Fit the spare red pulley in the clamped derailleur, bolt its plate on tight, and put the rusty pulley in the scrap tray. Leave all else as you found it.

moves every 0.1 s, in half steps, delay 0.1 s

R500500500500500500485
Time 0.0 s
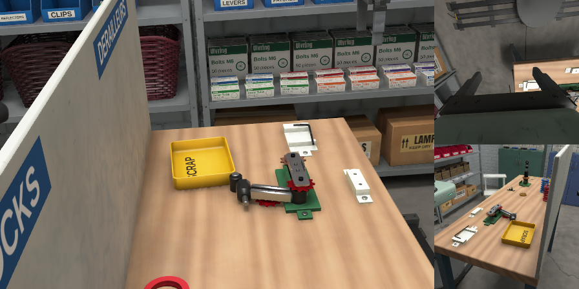C527 R577589545500600500504500400110e629486486

R497502495500508500500
R490504486500522500470
R477508469500546500500
R466512449500570500485
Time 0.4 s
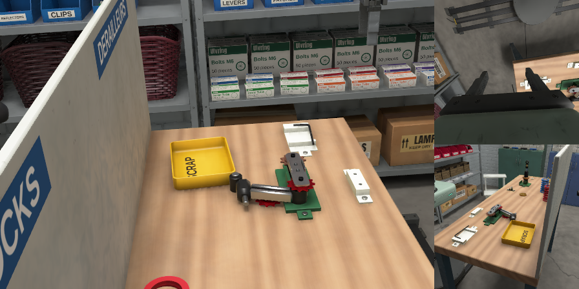C527 R574590541500600500485500401080e628486485

R455518433500584500500
R449524425500590500485
R445530419500594500500
R445534417500594500485
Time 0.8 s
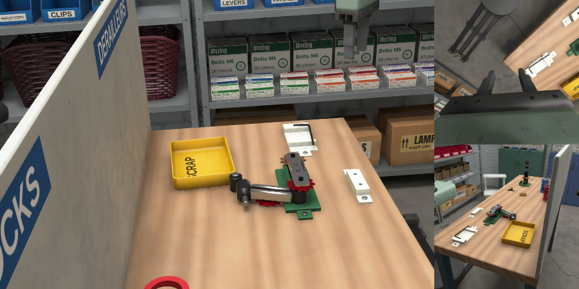C527 R563595525500600500426501432050e623486481

R445534417500594500500
R445534419499596502485
R445534417499596502500
R445534419500594500496
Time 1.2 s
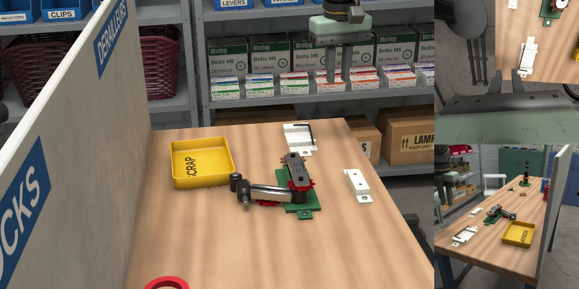C527 R551603507500600500400500498020e615488477

R444534420500594500500
R445534419500594500500
R445532417501594502500
R445530417501594502500
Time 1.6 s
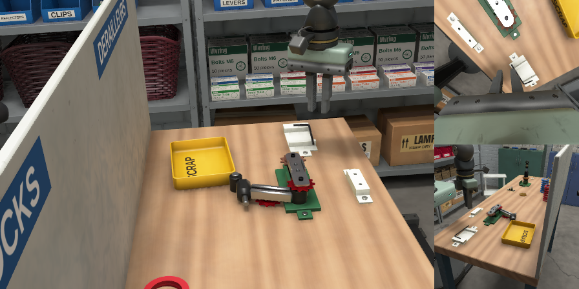C527 R538611489500600500423500564016e603492470

R449524425500592500500
R453520432498590501500e463522460
R465514447501574502500e475518467
R479508468501550502500
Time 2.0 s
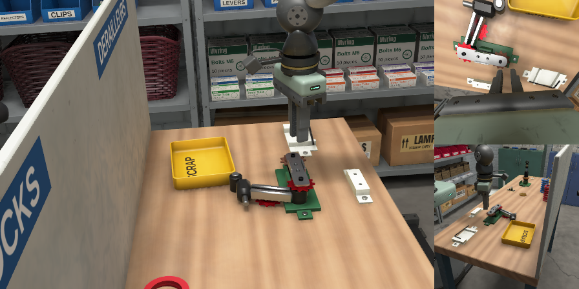C527 R527615473500600501482500598016e595497461

R489504482498528501500
R497502495
R498500501500502500500
R500500500
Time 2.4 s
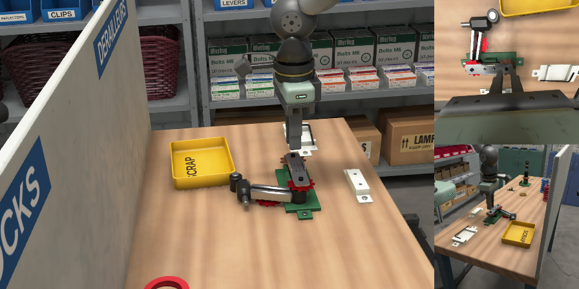C527 R526616472500600500491500600016e594498459

hold
R500500500
hold
R500506500
R500516500
R499524498
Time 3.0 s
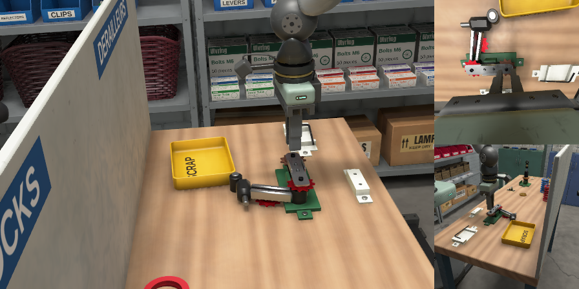C527 R526617472500600500490500600016e593499459

R498524499
R498516501
R501506502
hold
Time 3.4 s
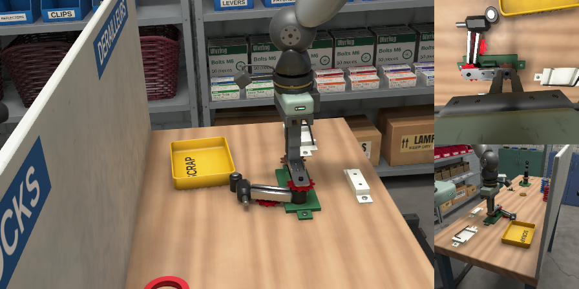C527 R526621472500600500490500600016e591500459

R500500500500500500484
hold
hold
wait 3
R500500500500454500500
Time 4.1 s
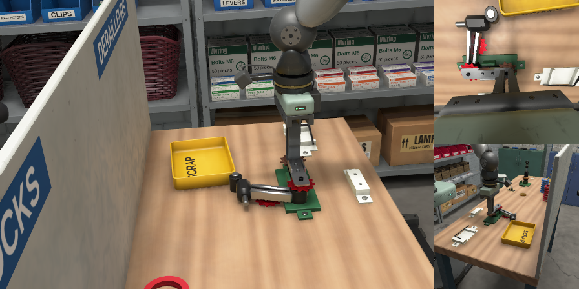C527 R526621472500600500490500600006e591500459

R500500500500408500500
R500500500500394500500
R500500500500394500500
R500500500500392500500
